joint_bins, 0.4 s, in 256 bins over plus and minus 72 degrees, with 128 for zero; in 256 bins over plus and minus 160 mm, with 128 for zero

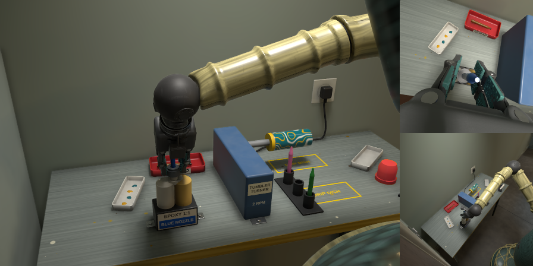R joints 123 27 70 116 84 78 -80, 708 -2 163, 50 -11 -86, -22 -98 0, 31. Torso joints 492. Camera -46 263 613, 83 -37 -43, -41 -91 -1

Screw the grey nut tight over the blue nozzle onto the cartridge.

129 111 123 107 155 157 194 48 128
